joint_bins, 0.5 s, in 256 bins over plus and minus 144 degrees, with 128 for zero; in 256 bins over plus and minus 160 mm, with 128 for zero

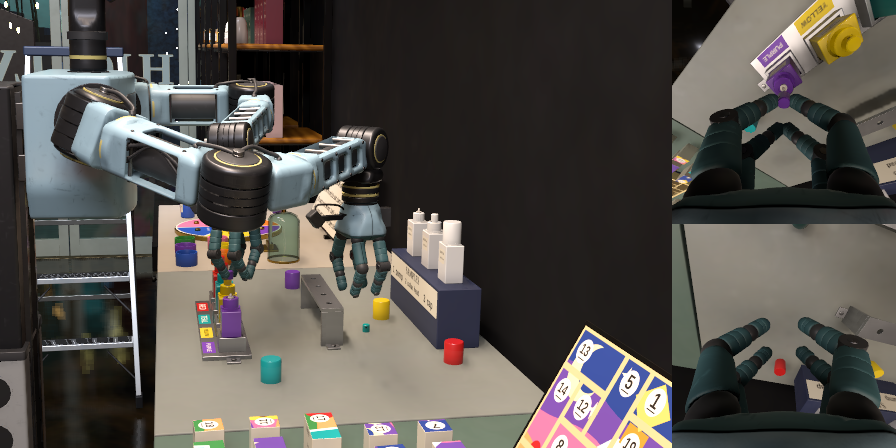R joints 69 48 -70 102 -103 97 125, 479 -210 152, 0 0 -100, -27 96 0, 28, tips 18 -22 131, 19 22 131, -19 22 131, -19 -22 131. L joints 92 5 -98 113 -96 79 160, 295 -77 146, 5 -7 -100, 62 79 -2, 8, tips 19 12 130, 19 -12 130, -19 -6 131, -19 4 131. Torso joints 797. Base. Camera 177 -1595 523, 18 96 -19, 98 -18 2

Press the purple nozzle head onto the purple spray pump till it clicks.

128 128 128 128 128 128 128 64 128 128 128 128 128 128 128 128 128 128 128 128 128 128 128 128 128 128 128 0 128 128 128 128 128 128 128 128 128 128 128 128 128 128 128 128
